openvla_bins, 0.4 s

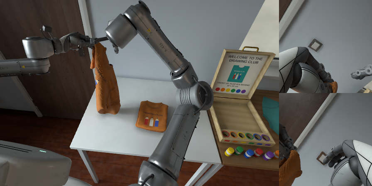R -111 -229 690, -12 28 95, -12 -96 26, 74, tips 11 6 134, 24 96 135, 6 96 135, -11 97 132. L -209 -229 717, 95 16 26, 7 69 -72, 0, tips 17 -41 135, 25 -52 135, 9 -52 136, -11 -52 132. Base. Camera 863, 4 -72 -70

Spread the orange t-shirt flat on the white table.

163 131 120 128 128 128 183 128 128 128 128 128 128 128 128 128 128 128 128 130 123 126 126 110 134 0 128 128 128 128 128 128 128 128 128 128 128 128 128 128 128
